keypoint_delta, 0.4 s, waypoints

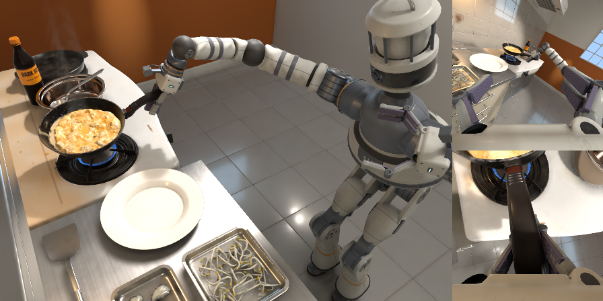R -239 648 925, -50 86 -9, -34 -10 93, 6. L 305 467 563, -88 7 47, 40 -41 82, 120. Camera 737, 0 67 74, 100 0 0

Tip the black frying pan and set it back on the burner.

R542501504474487518475480504 L501500500500500499500500499
